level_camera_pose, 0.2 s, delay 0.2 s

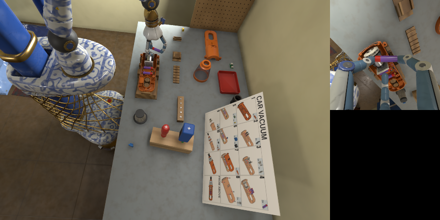R 0 674 674, 9 99 -8, 48 -12 -87, 51, tips 0 -33 146, 32 19 146, -26 15 145. Base. Camera 1582, 8 90 44, 100 -8 0
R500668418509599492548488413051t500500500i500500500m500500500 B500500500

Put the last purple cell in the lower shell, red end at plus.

R494673396513598486579481442036t500506498i494492498
